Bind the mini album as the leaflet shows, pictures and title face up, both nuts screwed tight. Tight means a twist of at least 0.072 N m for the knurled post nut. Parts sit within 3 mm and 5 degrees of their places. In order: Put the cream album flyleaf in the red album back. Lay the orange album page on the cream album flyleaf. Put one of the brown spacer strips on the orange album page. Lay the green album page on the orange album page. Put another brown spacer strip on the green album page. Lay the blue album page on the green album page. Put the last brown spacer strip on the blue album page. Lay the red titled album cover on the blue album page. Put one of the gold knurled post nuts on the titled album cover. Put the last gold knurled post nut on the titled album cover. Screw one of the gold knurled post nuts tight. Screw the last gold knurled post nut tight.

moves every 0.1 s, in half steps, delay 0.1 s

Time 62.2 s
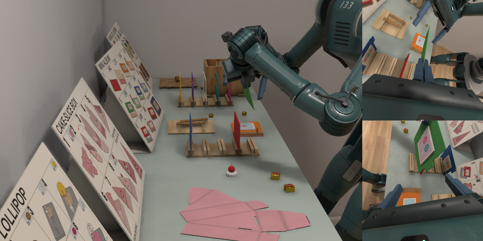C517 R546611701475566430413453487110e594615793 L545601672516565574594467509001e591602596

R488446499496490530500 L477508548504490462500
R492456500497490524500 L477508548506490462500
R494468501498494518500 L476508548506490464500
R496482499498496510500 L478506546504492464500
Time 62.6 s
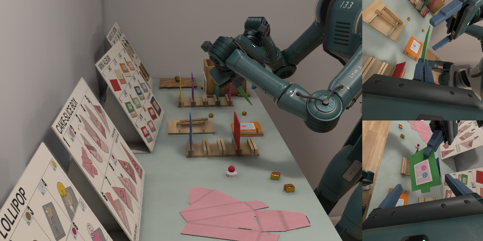C517 R544602701468560426424437482110e592613795 L540603682528556578580442513001e584603606

R498490500 L478506544503492466500
R500496500500500502500 L482504537504492472500
L486504528502494480500
L490502516501496488500
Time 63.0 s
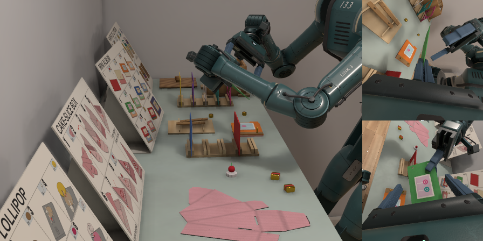C517 R544600701467558426426435482110e592612795 L536604690536547581565425515001e579603614

L494500507501498494500
hold
hold
hold
L500500500
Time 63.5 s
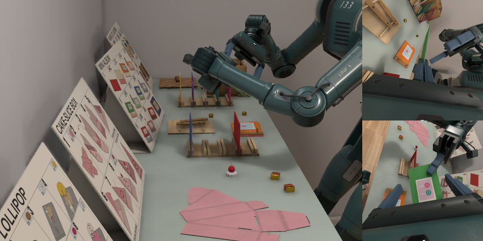C517 R544600701467558426426436482110e592613795 L535604691536546581563424515001e579603615

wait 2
R494508491
R490518479
R486524470500498498500
R484528468
R483526476
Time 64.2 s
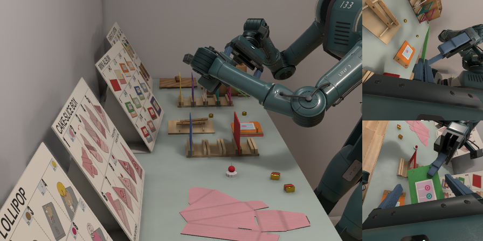C517 R542604697468559426425436481110e591614790 L535604691536546581563424515001e579603615

R485524485
R491514494
R497504497
hold
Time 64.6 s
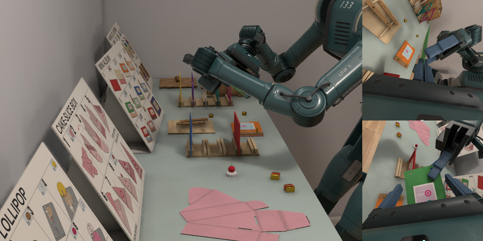C517 R539608694468559426425436481110e591615789 L535604691536546581563424515001e579603615

R500500500502500500480
hold
hold
hold
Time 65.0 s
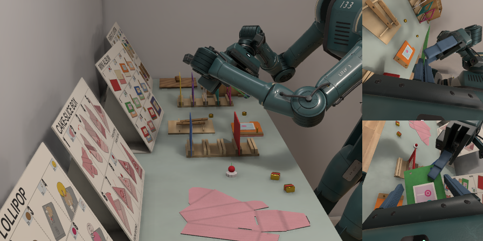C517 R539608694468559426425436481095e590615788 L535604691536546581563424515001e579603615

L500500500
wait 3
L500500500500500500515
hold
hold
